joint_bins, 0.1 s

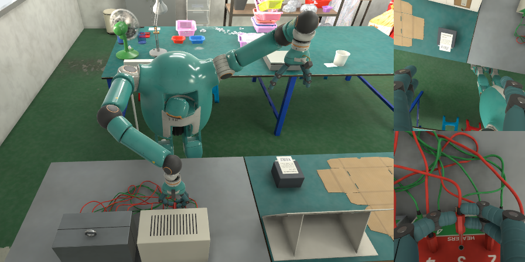R joints 101 39 -97 73 100 -68 -28, 564 -102 95, 6 0 -100, 15 99 1, 5, tips 0 -12 127, 12 9 130, -12 13 130. L joints 155 84 -113 79 -57 115 -66, 398 382 522, 0 0 -100, 0 -100 0, 126, tips 0 75 145, 12 -74 147, -12 -74 147. Torso joints 471. Base. Camera 1204 -163 1052, -74 17 -65, 21 98 2

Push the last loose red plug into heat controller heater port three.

127 126 129 121 130 126 123 1 128 128 128 128 128 128 128 128 128 128 128 128 128 128 128 128 255 128 128 128 128 128 128 128 128 128 128 128 128 128
